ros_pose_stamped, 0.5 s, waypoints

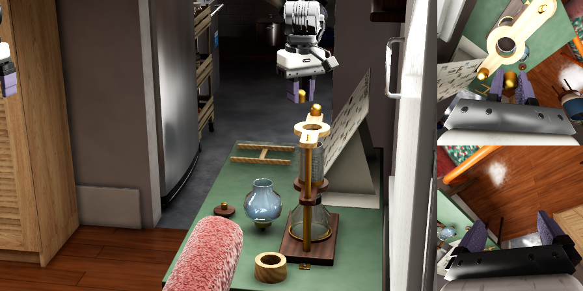R 537 12 379, 0 0 -100, 0 -100 0, 94. L 261 657 354, 0 -1 -100, 73 -68 0, 25. Base. Camera 1733 1199 845, -83 -42 -36, -44 90 -3
right_pose: {position: {x: 0.5372, y: 0.0123, z: 0.3792}, orientation: {x: 1.000, y: 0.000, z: 0.000, w: 0.000}}
right_gripper: {position: 0.0940}
left_pose: {position: {x: 0.2609, y: 0.6573, z: 0.3543}, orientation: {x: 0.917, y: 0.399, z: -0.002, w: 0.002}}
left_gripper: {position: 0.0248}
base: {forward: 0.0000, left: 0.0000, turn_left: 0.000}

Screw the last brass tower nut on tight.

right_pose: {position: {x: 0.5373, y: 0.0123, z: 0.3793}, orientation: {x: 1.000, y: 0.000, z: 0.000, w: 0.000}}
left_pose: {position: {x: 0.3475, y: 0.7094, z: 0.3427}, orientation: {x: 0.873, y: 0.488, z: 0.003, w: -0.002}}
left_gripper: {position: 0.0134}
